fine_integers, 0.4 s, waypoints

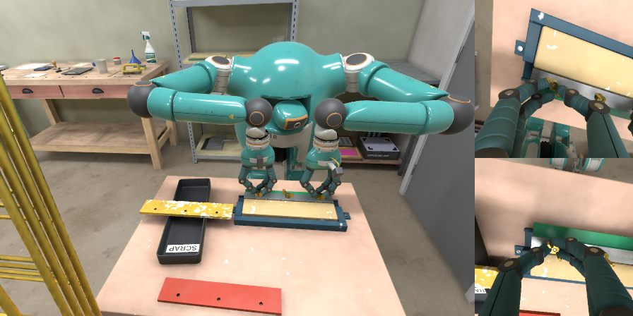R 397 -86 49, 1 0 -100, -18 98 0, 5, tips 0 -12 144, 12 5 144, -12 13 146. L 402 84 49, 0 1 -100, 23 -97 -1, 5, tips 0 12 144, 12 -13 146, -12 -6 144. Base. Camera 980 -70 525, -84 -10 -53, -10 99 -4
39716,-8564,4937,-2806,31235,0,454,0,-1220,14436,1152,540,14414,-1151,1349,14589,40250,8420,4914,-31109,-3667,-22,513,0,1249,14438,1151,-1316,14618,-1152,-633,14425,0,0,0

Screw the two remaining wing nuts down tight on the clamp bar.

39750,-8126,4846,7572,30461,68,0,0,-494,14196,1151,456,14422,-1151,738,14414,40300,8845,4868,-30617,6767,124,0,0,524,14174,1151,-549,14364,-1152,-434,14326,1,4,0
